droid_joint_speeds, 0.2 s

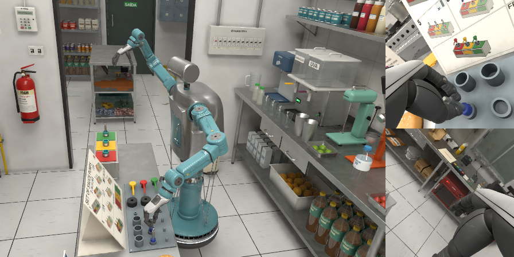R joints 148 70 -81 95 -84 110 -154, 403 -408 487, 0 0 -100, 100 0 0, 96, tips 15 -12 123, 21 106 124, 4 106 125. L joints 82 89 -92 73 89 -34 11, 455 675 61, 0 -1 -100, -92 -40 0, 4, tips 16 -36 125, 24 -55 126, 6 -55 126. Torso joints 265. Base. Camera 731 1739 1039, -34 -84 -42, -94 34 8

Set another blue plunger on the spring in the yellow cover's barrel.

[0.00, 0.00, 0.00, 0.00, 0.00, 0.00, 0.00, 0.00, 0.000, 0.000, 0.000, 0.000, 0.000, 0.000, 0.000, 0.000, 0.000, 0.17, 0.14, 0.25, 0.26, -0.24, -0.41, 0.16, 1.00, -0.004, -0.006, -0.007, -0.002, 0.010, -0.002, 0.000, 0.005, -0.005, 0.000, 0.000, 0.000, 0.00]
